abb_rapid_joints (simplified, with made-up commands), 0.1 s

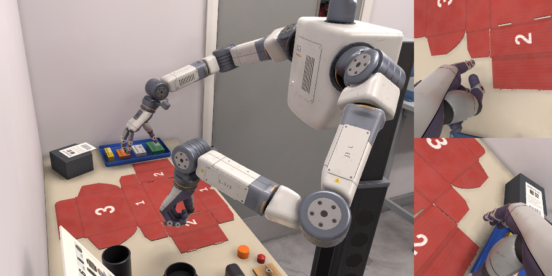R joints 54 57 -72 83 71 -45 3, 586 -343 97, -13 -5 -99, 91 39 -14, 96, tips 15 -12 123, 21 106 124, 4 106 125, -13 107 122, -28 104 102. L joints 33 35 -46 103 46 -89 3, 467 178 100, -33 30 -90, -67 60 44, 0, tips 28 -83 87, 26 -136 106, 6 -37 67, -8 -26 73, -16 -29 84. Torso joints 792. Base. Camera 581 951 710, -17 -90 -41, -98 17 4
T_ROB_R: MoveAbsJ [53.7,56.9,-72.5,82.6,71.1,-45.4,2.9], v10, fine, tool0;
T_ROB_R: g_MoveTo 96.0;
T_ROB_R: Set_thumb [15.0,-12.0,123.1];
T_ROB_R: Set_index [21.1,105.7,124.2];
T_ROB_R: Set_middle [4.0,106.3,125.3];
T_ROB_R: Set_ring [-12.5,106.7,121.6];
T_ROB_R: Set_little [-28.1,104.4,102.2];
T_ROB_L: MoveAbsJ [32.9,35.1,-46.4,102.5,46.5,-89.3,3.4], v10, fine, tool0;
T_ROB_L: g_MoveTo 0.0;
T_ROB_L: Set_thumb [28.5,-83.3,87.0];
T_ROB_L: Set_index [25.8,-135.9,105.5];
T_ROB_L: Set_middle [5.7,-36.7,66.7];
T_ROB_L: Set_ring [-7.9,-26.4,72.6];
T_ROB_L: Set_little [-16.5,-28.6,84.2];
Set_torso [791.5];
Set_base [0.0,0.0,0.0];

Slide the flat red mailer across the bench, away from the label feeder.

T_ROB_R: MoveAbsJ [52.9,56.5,-72.6,82.3,70.1,-44.3,3.4], v100, fine, tool0;
T_ROB_L: MoveAbsJ [33.2,34.4,-47.0,101.4,46.8,-89.3,2.2], v80, fine, tool0;
T_ROB_L: Set_thumb [28.6,-83.4,87.0];
T_ROB_L: Set_index [26.8,-139.9,101.5];
T_ROB_L: Set_middle [5.7,-39.7,64.7];
T_ROB_L: Set_ring [-8.9,-28.4,69.6];
T_ROB_L: Set_little [-11.6,-28.8,81.0];
